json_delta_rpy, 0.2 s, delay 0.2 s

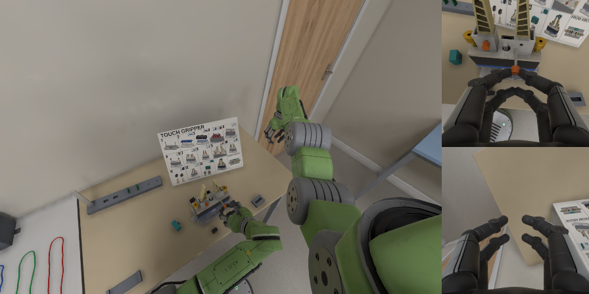R 662 -423 202, 0 0 -100, -1 100 0, 22, tips 18 -19 146, 18 19 147, -18 19 146, -18 -19 146. L 374 -104 122, 66 27 -70, 40 -92 3, 7, tips 18 11 146, 18 -12 147, -18 -5 145, -18 5 145. Base. Camera 111 -20 822, 66 -14 -74, -21 -98 0

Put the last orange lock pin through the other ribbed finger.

{"right": {"position": {"x": -0.1, "y": 0.3, "z": 0.2}}, "left": {"position": {"x": 0.2, "y": 0.2, "z": -0.7}, "grip": 0.00, "thumb": {"thumb_x": 0.0, "thumb_y": 8.7, "thumb_z": 5.9}, "index": {"index_x": 1.0, "index_y": -11.8, "index_z": 8.9}, "middle": {"middle_x": 0.0, "middle_y": -11.8, "middle_z": 8.9}, "ring": {"ring_x": 0.0, "ring_y": 11.8, "ring_z": 8.9}}}
